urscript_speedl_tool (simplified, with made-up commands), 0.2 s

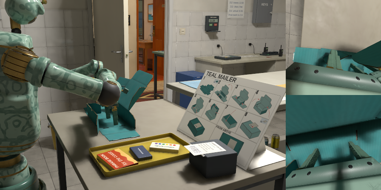R -152 463 1349, 9 100 4, 44 0 -90, 96. L -174 429 1547, 42 88 -21, 35 -37 -86, 0. Base. Camera 478, 0 25 97, 100 0 0

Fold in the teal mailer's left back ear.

right: speedl(in_tool([0.000, 0.000, 0.000, 0.00, 0.00, 0.00]), a=5)
right: rq_move(33)
left: speedl(in_tool([-0.120, 0.144, 0.021, 0.00, 0.00, 0.00]), a=5)
left: rq_move(255)
set_base([0.000, 0.000, 0.00])
